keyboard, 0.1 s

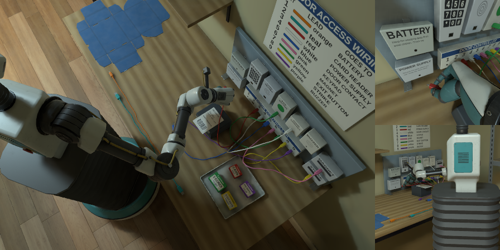R 118 1141 606, 8 82 57, 99 1 -15, 2, tips 17 34 124, 16 57 125, 6 45 62, -10 43 56, -22 42 51. Base. Camera 1216, -4 93 36, 100 5 0

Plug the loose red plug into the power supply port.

> w2 e2 x2
